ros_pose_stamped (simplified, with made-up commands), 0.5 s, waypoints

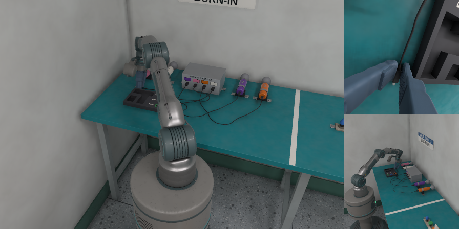R 326 598 791, -27 -11 -96, -88 -38 29, 10. Base. Camera -568 -590 1724, 55 57 -61, 71 -70 -1
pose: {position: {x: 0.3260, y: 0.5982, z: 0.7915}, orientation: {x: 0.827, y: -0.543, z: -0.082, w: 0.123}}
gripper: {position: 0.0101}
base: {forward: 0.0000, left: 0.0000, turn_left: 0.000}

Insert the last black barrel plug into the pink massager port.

pose: {position: {x: 0.3245, y: 0.5997, z: 0.8428}, orientation: {x: 0.740, y: -0.660, z: -0.079, w: 0.098}}
gripper: {position: 0.0000}
base: {forward: 0.0001, left: 0.0001, turn_left: 0.000}
